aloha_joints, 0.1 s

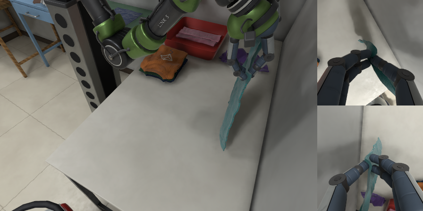R joints 7 26 117 12 -88 168, 643 -262 378, 26 -1 -96, -95 -17 -26, 0, tips 0 -9 147, 12 7 149, -12 8 147. L joints -25 34 102 6 -84 162, 652 -42 379, 26 -1 -97, 73 -66 20, 0, tips 0 9 144, 12 -6 145, -12 -5 147. Torso joints 709. Base. Camera 604 -670 659, -28 59 -76, 90 43 0
[-0.437, 0.596, 1.781, 0.106, -1.467, 2.836, 0.00, 0.000, 0.009, 0.144, 0.012, -0.006, 0.145, -0.012, -0.005, 0.147, 0.117, 0.447, 2.038, 0.201, -1.536, 2.929, 0.00, 0.000, -0.009, 0.147, 0.012, 0.007, 0.149, -0.012, 0.008, 0.147, 0.709, 0.000, 0.000, 0.000]

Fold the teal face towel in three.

[-0.437, 0.596, 1.781, 0.105, -1.467, 2.836, 0.00, 0.000, 0.001, 0.141, 0.012, -0.002, 0.143, -0.012, 0.005, 0.142, 0.118, 0.447, 2.038, 0.201, -1.536, 2.929, 0.00, 0.000, 0.007, 0.140, 0.012, -0.006, 0.143, -0.012, -0.004, 0.143, 0.709, 0.000, 0.000, 0.000]
